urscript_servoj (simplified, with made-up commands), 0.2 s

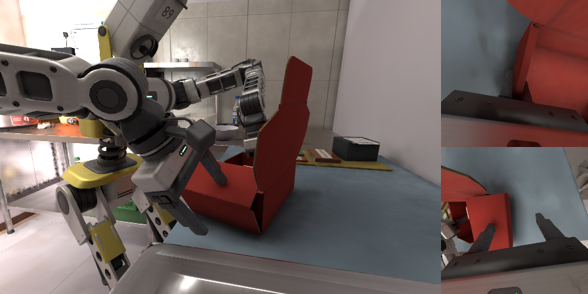R joints 107 57 -109 104 -67 51 31, 490 -169 83, 24 52 -82, 19 -85 -49, 85. L joints 113 32 -121 108 -94 62 77, 474 131 22, 29 1 -96, 3 -100 0, 9. Torso joints 285. Base. Camera 677 -424 249, -53 81 -24, 83 55 1
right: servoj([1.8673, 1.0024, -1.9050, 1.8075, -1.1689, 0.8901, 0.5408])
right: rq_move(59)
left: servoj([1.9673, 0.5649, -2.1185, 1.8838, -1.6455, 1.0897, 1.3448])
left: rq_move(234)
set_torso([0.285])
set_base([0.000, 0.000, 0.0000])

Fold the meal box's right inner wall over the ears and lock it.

right: servoj([1.9001, 0.9153, -1.9415, 1.8341, -1.2088, 0.8314, 0.6620])
right: rq_move(56)
left: servoj([1.9704, 0.5642, -2.1214, 1.8934, -1.6660, 1.0841, 1.3599])
left: rq_move(240)
set_torso([0.284])
set_base([0.000, 0.000, 0.0001])
